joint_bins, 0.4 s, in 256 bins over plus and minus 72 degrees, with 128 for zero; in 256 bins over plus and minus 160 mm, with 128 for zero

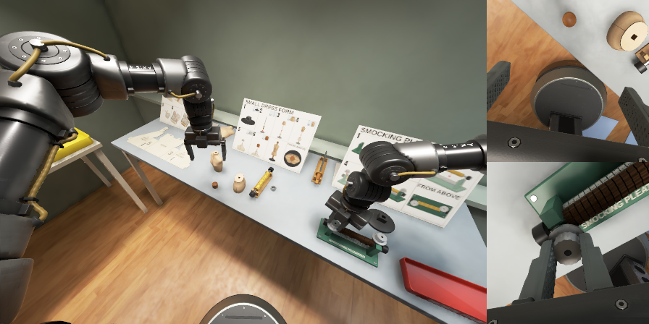R joints 104 47 -123 130 -66 -6 38, 397 -313 854, 0 0 -100, -76 -64 0, 24. L joints 112 13 -113 82 -75 23 158, 584 142 989, 0 0 -100, 0 -100 0, 110. Torso joints 698. Base. Camera 133 2 1398, 72 1 -69, 2 -100 0

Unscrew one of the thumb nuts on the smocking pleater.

128 128 128 128 129 128 47 0 128 128 128 128 128 128 128 255 129 128 128 128
